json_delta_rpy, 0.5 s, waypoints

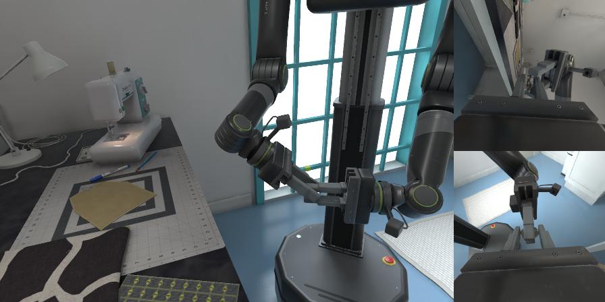R 439 -40 860, -21 76 -61, 97 26 0, 37. L 440 -45 849, 26 -97 0, 0 0 100, 18. Camera 969 60 1193, -79 -46 -41, -47 88 -7

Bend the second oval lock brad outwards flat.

{"right": {"position": {"x": 0.1, "y": 0.1, "z": 0.1}, "grip": 0.00}, "left": {"position": {"x": -11.5, "y": -3.3, "z": -0.1}}}
